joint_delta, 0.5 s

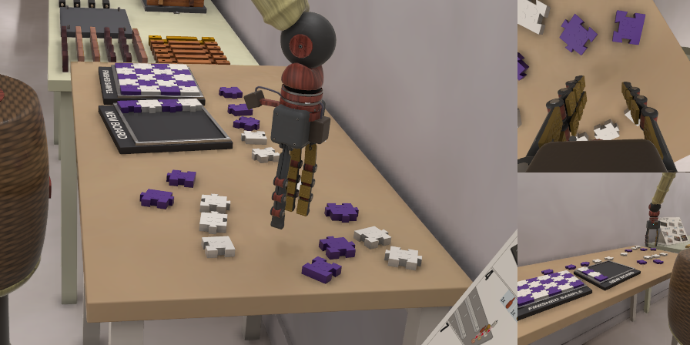R joints 36 29 27 81 1 44 8, 541 -373 72, -1 1 -100, -71 -71 0, 57. Torso joints 269. Base. Camera 59 -1533 659, 32 86 -39, 95 -31 9

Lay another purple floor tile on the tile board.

R543626452360496556570500 B500500500
